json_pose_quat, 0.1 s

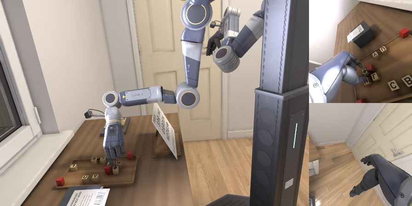R 422 -165 335, 0 0 -100, 100 0 0, 96, tips 15 -12 123, 21 106 124, 4 106 125, -13 107 122, -28 104 102. L 166 573 59, -1 0 -100, 90 -43 -1, 13, tips 15 -27 124, 15 -66 125, 6 -43 74, -9 -41 66, -21 -39 60. Base. Camera -587 724 550, 85 -40 -34, -46 -88 -10
{"right": {"position": [0.422, -0.165, 0.335], "rotation": [0.000, -0.707, -0.707, 0.002], "gripper": 0.096, "thumb": [0.015, -0.012, 0.123], "index": [0.021, 0.106, 0.124], "middle": [0.004, 0.106, 0.125], "ring": [-0.013, 0.107, 0.122], "little": [-0.028, 0.104, 0.102]}, "left": {"position": [0.166, 0.573, 0.059], "rotation": [0.002, -0.847, -0.532, 0.002], "gripper": 0.013, "thumb": [0.015, -0.027, 0.124], "index": [0.015, -0.066, 0.125], "middle": [0.006, -0.043, 0.074], "ring": [-0.009, -0.041, 0.066], "little": [-0.021, -0.039, 0.060]}, "base": [0.000, 0.000, 0.000]}

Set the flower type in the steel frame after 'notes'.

{"right": {"rotation": [0.000, -0.707, -0.707, 0.001]}, "left": {"position": [0.162, 0.573, 0.057], "rotation": [0.002, -0.847, -0.531, 0.002], "index": [0.015, -0.065, 0.125], "ring": [-0.010, -0.041, 0.066]}}
